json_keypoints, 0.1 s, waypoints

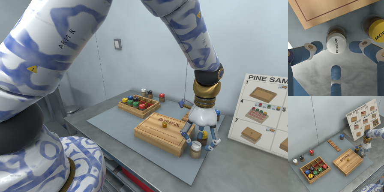R 475 -227 935, 0 -1 -100, 69 -72 1, 48, tips 0 -32 146, 28 16 146, -28 16 146. Base. Camera 69 -336 1282, 69 61 -39, 65 -76 -5
{"arm": {"points": [474.8, -226.2, 1054.5, 451.6, -202.6, 934.2, 499.1, -251.9, 934.8], "thumb": [0.0, -32.4, 146.2], "index": [27.9, 16.1, 146.3], "middle": [-27.7, 16.1, 146.4]}, "base": [0.0, 0.0, 0.000]}

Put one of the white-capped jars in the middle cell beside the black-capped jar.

{"arm": {"points": [479.1, -216.0, 1035.3, 456.1, -192.6, 914.9, 503.3, -241.6, 915.6], "thumb": [0.0, -31.6, 146.0], "index": [27.9, 16.2, 146.2], "middle": [-27.7, 16.2, 146.3]}, "base": [-0.3, -0.4, 0.000]}
